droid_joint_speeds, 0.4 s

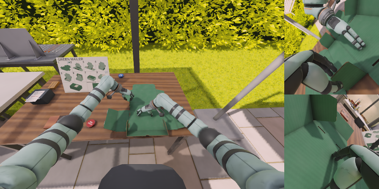R joints 43 19 -38 73 90 -78 -30, 481 -21 13, 1 3 -100, 7 100 3, 81, tips 13 -11 102, 18 89 104, 3 90 105. L joints 53 22 -24 59 99 -89 -41, 574 100 84, 9 -5 -99, -8 100 -6, 22, tips 13 -22 104, 18 -56 106, 3 -56 106. Torso joints 291. Base. Head 0 42. Camera 113 -1 620, 69 0 -72, 0 -100 0

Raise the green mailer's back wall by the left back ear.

[0.00, 0.00, 0.00, 0.00, 0.00, 0.00, 0.00, 0.11, 0.000, 0.000, 0.000, 0.000, 0.000, 0.000, 0.000, 0.000, 0.000, -0.02, -0.06, 0.00, -0.14, -0.06, 0.09, -0.16, 0.85, 0.000, -0.015, 0.000, 0.000, 0.018, 0.000, 0.000, 0.020, -0.001, 0.000, 0.000, 0.000, 0.000, 0.00, 0.00]
